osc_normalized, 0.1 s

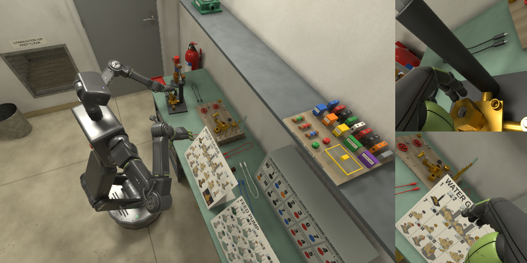R 304 -314 1205, -1 0 -100, 100 1 -1, 96, tips 15 -12 123, 21 106 124, 4 106 125, -13 107 122, -28 104 102. L 620 253 916, 14 2 -99, -98 -11 -14, 52, tips 15 -13 125, 24 -81 126, 6 -81 125, -10 -40 66, -21 -39 59. Base. Camera -31 -834 2114, 40 45 -80, 79 -62 4

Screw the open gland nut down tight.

[0.002, -0.004, -0.002, 0.000, 0.000, 0.000, -1.00, 0.000, 0.000, 0.000, 0.000, 0.000, 0.000, 0.000, 0.000, 0.000, 0.000, 0.000, 0.000, 0.000, 0.000, 0.000, 0.002, -0.001, 0.001, -0.002, 0.000, 0.231, -0.09, 0.000, 0.000, 0.000, 0.000, 0.000, 0.000, 0.000, 0.000, 0.000, 0.000, 0.000, 0.000, -0.002, -0.002, 0.008, 0.000, 0.000, 0.000]
